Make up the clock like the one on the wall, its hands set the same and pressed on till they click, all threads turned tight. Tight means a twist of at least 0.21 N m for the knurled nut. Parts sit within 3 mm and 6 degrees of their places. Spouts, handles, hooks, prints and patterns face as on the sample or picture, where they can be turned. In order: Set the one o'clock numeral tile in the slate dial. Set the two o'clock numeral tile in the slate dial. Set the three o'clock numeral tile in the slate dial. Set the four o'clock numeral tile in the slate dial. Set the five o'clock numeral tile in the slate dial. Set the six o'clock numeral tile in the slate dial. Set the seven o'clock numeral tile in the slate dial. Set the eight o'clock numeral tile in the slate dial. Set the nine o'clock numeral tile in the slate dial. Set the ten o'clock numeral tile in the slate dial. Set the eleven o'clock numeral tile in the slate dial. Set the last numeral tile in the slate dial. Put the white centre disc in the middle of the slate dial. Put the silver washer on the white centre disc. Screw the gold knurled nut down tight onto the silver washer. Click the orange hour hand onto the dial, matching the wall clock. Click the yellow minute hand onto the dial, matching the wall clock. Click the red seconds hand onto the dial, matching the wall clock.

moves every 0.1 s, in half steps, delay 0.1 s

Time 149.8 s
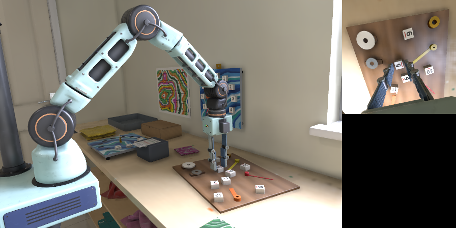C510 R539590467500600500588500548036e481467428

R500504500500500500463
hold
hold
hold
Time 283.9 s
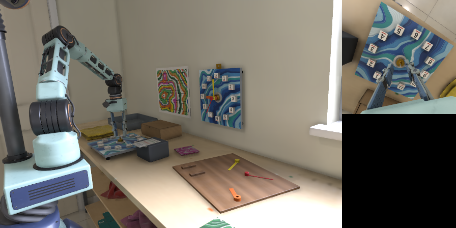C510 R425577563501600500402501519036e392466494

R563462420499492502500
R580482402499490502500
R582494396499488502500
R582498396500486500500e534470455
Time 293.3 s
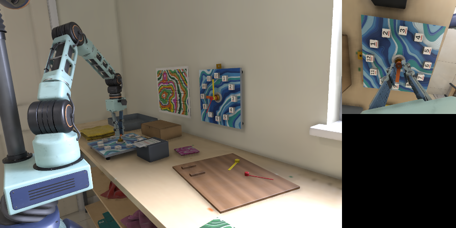C510 R424579564500600500447500415019e403463492

R499504502
hold
R503502500
R503502497
R501502496
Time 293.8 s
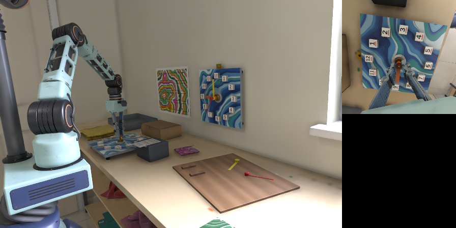C510 R424580564500600501447501415019e403463493

R501502498
R503502500
R502508501
R500514500
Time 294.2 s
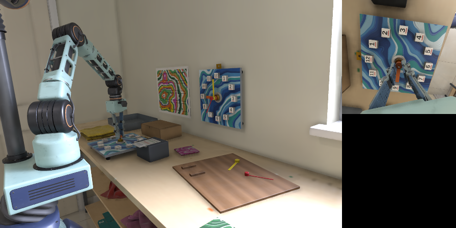C510 R424580564500600501447501415019e403463493

hold
R500504500
hold
hold
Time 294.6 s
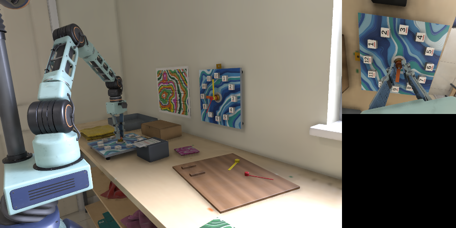C510 R424582564500600500447500415019e403464494

R500516500
R500528500
R500534500
R500538500
hold
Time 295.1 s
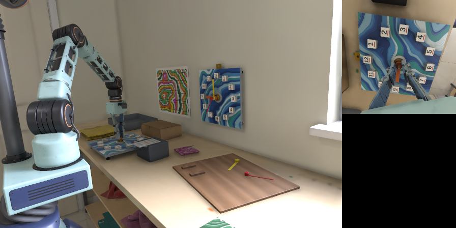C510 R424582564500600501447501415019e403464494

hold
hold
R500516500
R500500500
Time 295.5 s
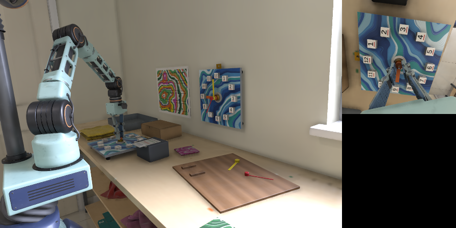C510 R424583564500600501447501415019e403465494

R500496500
hold
hold
R500496500500502500514
hold
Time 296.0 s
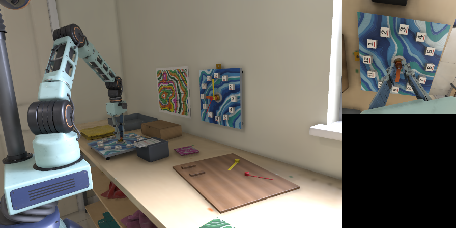C510 R424583564500600501447501415019e403464494

hold
R500500500497500500500
R500488500
R500468500
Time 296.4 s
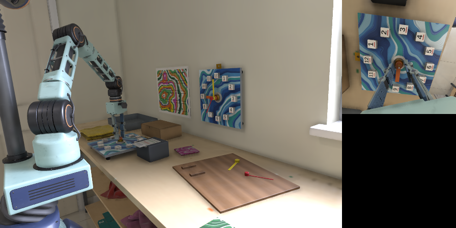C510 R424582564500600500447500415033e403464494

R515454491500498500497
R543450476500494500500e510474469
R573458459500488500500
R593474447500482500500
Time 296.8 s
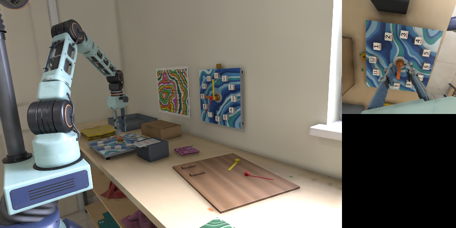C510 R428573562500600500449500414030e404460489

R607488438500476500500
R610496438499474502500
R613500435497472500500
R612502436498472499500
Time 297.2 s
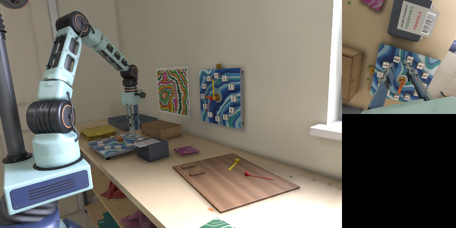C510 R451570549500600501463501407030e414456483

R612500436500472500500
R612500436500470500500
R612500436498470499500
R612502436498472499500
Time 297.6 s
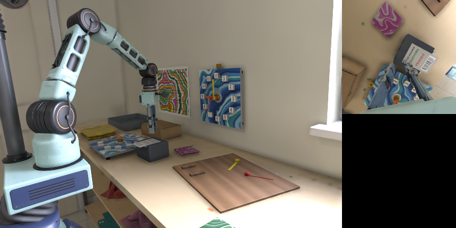C510 R475570535499600501484500401030e426455479

R610502438501472498500
R614500436501472498500
R610500438498472499500
R612500436498472499500
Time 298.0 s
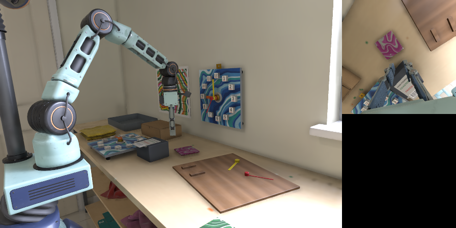C510 R500570522499600501506501400030e438458475

R612500436500472500500
R610500435501472498500
R610502438500472497500
R610502438500472497500
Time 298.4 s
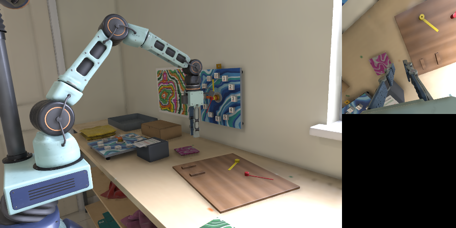C510 R524570508499600501527501404030e453464472

R610506438498472499500
R607514438500472500500
R598526443501476498500
R582542453501482498500
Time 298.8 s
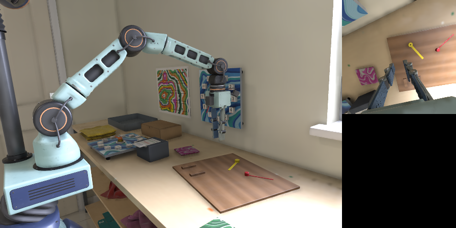C510 R548571495499600500547500412030e470477467

R557550469500488497500
R534554484500494497500
R515544494
R506530499
